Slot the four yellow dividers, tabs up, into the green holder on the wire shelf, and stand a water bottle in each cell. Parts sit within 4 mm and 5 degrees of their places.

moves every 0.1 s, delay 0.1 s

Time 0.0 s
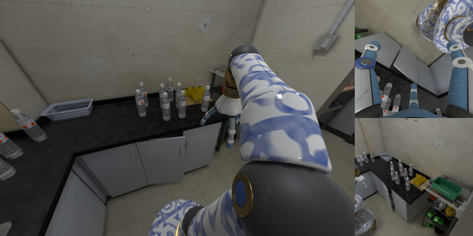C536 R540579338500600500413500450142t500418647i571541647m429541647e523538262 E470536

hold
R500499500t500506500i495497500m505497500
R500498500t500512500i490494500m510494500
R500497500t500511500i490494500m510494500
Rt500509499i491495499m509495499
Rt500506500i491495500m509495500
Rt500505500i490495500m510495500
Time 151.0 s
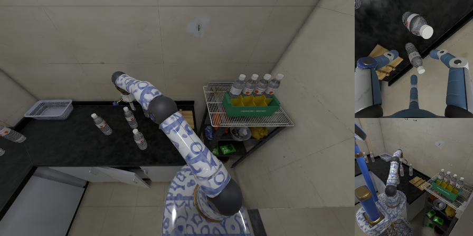C551 R420642395489594533470466589076t500455646i540523647m460523646e483575316 E500552

B500531499
B500525500
B500518500
B500511500
hold
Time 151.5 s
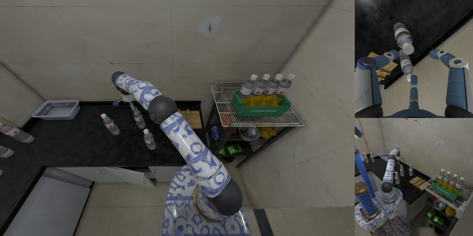C551 R420642394490594533470466589076t500455646i540523647m460523646e483575316 E500552

hold
hold
hold
R500505499
R501509499
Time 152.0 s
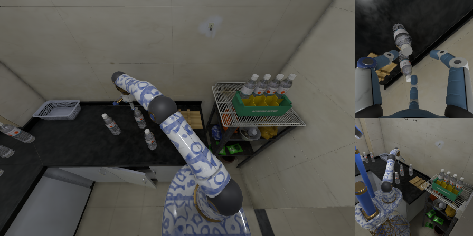C551 R420642394489594533470465589076t500455646i540523647m460523646e483575316 E500552

R501511498
R501510498
R501507499
hold
hold
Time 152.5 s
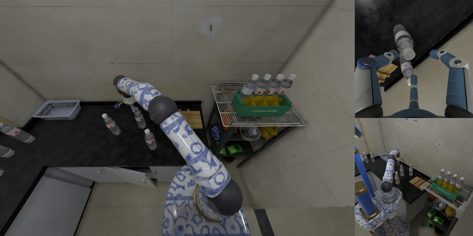C551 R421647394489594533470465589076t500455646i540523647m460523646e483575316 E500552

hold
hold
R500505500t500497500i502501500m498501500
R501512500
R502522500
R502531500
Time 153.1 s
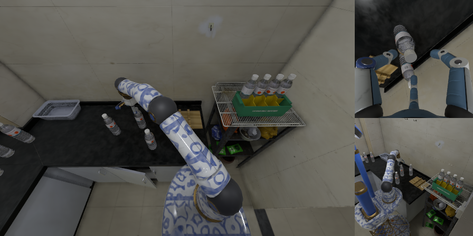C551 R421652394489594533470465589080t500452646i541524647m459524646e483576316 E500552

R501538500
R500540500
R501534500
R501528500
R501520500
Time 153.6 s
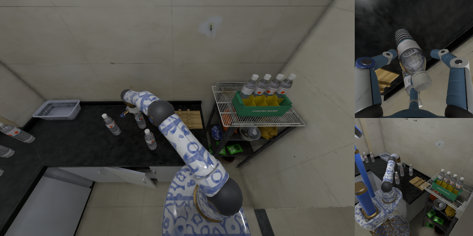C551 R421669394489594533470466589080t500452646i542524647m458524646e481582318 E500552

R500514500
hold
R500502500
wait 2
Rt500505500i496497500m504497500
hold
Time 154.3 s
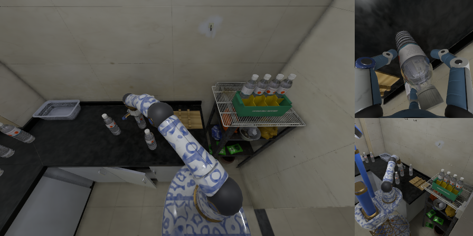C551 R421675394489594533470466589080t500452646i542524647m458524646e480585319 E500552

Rt500505500i496497500m504497500
Rt500505500i495498500m504498500
Rt500505500i495498500m504498500
Rt500505500i495498500m504498500
Rt500499500i496497500m504498500
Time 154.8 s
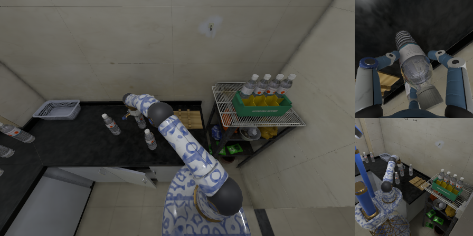C551 R421674394489594533470466589066t500459646i536521647m464521647e480585319 E500552

Rt500499500i500499500m504498500
Rm504498500
Rm504498500
Rt500504500i494496499m504497499
Rt500508498i488493497m509494497
Rt500512497i483491495m514492495
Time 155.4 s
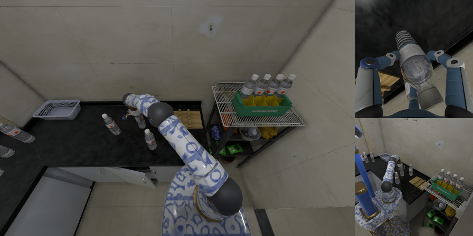C551 R421674394489594533470465589061t500460646i534519647m469518646e480585319 E500552

hold
R500496499t500510498
R500490499
R502481500i486492496
R506471500m513495496
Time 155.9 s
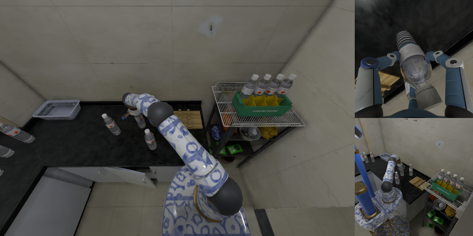C551 R421671394489594533470466589058t500461646i533518646m469516646e481583318 E500552

R515463498499501500500
R527459497499502500500
R538460496499503500500
R544465495499503500500
R547468495499503500500
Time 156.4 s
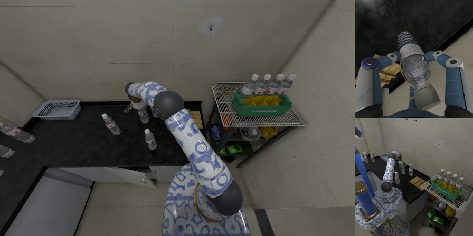C551 R436653392490594532473466590057t500461646i533518646m470516646e492565314 E500552

R549469495499503500500
R550470495m513496497
R549472495499502499500
R550472495499503499500
R550472495499503499500
